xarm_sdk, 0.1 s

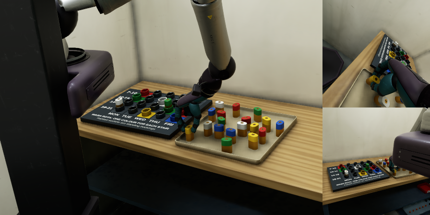R 351 -244 45, 0 0 -100, 38 93 0, 15, tips 15 32 124, 23 62 125, 6 63 125, -10 40 64, -21 39 59. Camera -842 -457 629, 90 22 -39, 20 -98 -9
arm.set_servo_cartesian([350.7, -244.2, 44.9, 179.9, 0.2, 157.8])
arm.set_gripper_position(136)
arm.move_thumb(15.1, 32.2, 123.7)
arm.move_index(23.4, 62.4, 125.0)
arm.move_middle(6.4, 62.7, 124.9)
arm.move_ring(-9.7, 40.4, 64.3)
arm.move_little(-21.2, 39.4, 58.6)

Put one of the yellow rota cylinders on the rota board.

arm.set_servo_cartesian([350.7, -244.8, 51.8, 179.9, 0.2, 158.0])
arm.set_gripper_position(3)
arm.move_thumb(17.0, 49.2, 118.1)
arm.move_index(22.5, 54.3, 122.5)
arm.move_middle(5.7, 55.2, 121.5)
arm.move_ring(-9.7, 40.4, 61.4)
arm.move_little(-20.2, 39.3, 56.2)
